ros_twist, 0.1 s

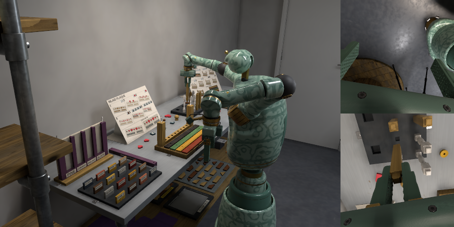R 540 -558 231, 0 -1 -100, -99 17 0, 15. L 175 563 275, 0 1 -100, 0 -100 -1, 110. Base. Camera 13 1641 839, 27 -90 -35, -96 -29 0

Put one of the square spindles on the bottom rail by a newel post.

right_twist: {linear: {x: 0.001, y: 0.054, z: 0.220}, angular: {x: -0.01, y: 0.03, z: 0.51}}
right_gripper: {position: 0.008}
left_twist: {linear: {x: 0.000, y: 0.000, z: 0.000}, angular: {x: 0.00, y: 0.00, z: 0.00}}
left_gripper: {position: 0.110}
cmd_vel: {linear: {x: 0.000, y: 0.000}, angular: {z: 0.00}}
